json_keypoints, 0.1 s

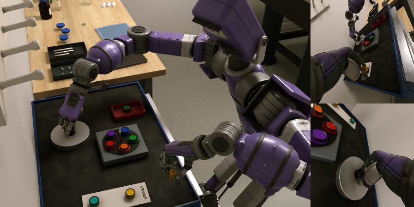R 656 -144 41, 27 -15 -95, 50 87 1, 17, tips 15 25 124, 16 71 125, 6 43 68, -10 40 61. L 403 223 108, 31 6 -95, -53 84 -12, 17, tips 16 -30 124, 24 -64 125, 6 -60 125, -10 -43 56. Base. Camera 665 862 888, -25 -75 -61, -95 32 -1
{"right": {"points": [623.4, -125.8, 155.3, 646.9, -159.6, 41.0, 665.5, -127.4, 41.4], "thumb": [15.5, 25.0, 123.8], "index": [16.3, 71.0, 124.9], "middle": [6.3, 43.4, 68.4], "ring": [-9.9, 40.5, 60.7]}, "left": {"points": [366.0, 215.1, 221.9, 392.9, 238.2, 105.7, 412.8, 207.0, 110.1], "thumb": [15.8, -29.6, 123.9], "index": [24.3, -63.9, 125.2], "middle": [6.1, -59.8, 125.0], "ring": [-10.1, -42.8, 55.7]}, "base": [0.0, 0.0, 0.000]}

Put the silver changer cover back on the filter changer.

{"right": {"points": [623.4, -125.8, 160.7, 650.6, -153.2, 46.6, 661.8, -133.9, 46.8], "thumb": [17.5, 50.7, 114.8], "index": [19.3, 43.9, 115.8], "middle": [6.3, 43.4, 65.8], "ring": [-9.9, 40.5, 58.8]}, "left": {"points": [366.0, 215.2, 222.0, 396.8, 232.0, 106.8, 408.8, 213.2, 109.4], "thumb": [18.2, -43.6, 119.9], "index": [22.4, -52.7, 121.7], "middle": [6.2, -58.9, 124.7]}, "base": [-0.1, 0.0, 0.000]}
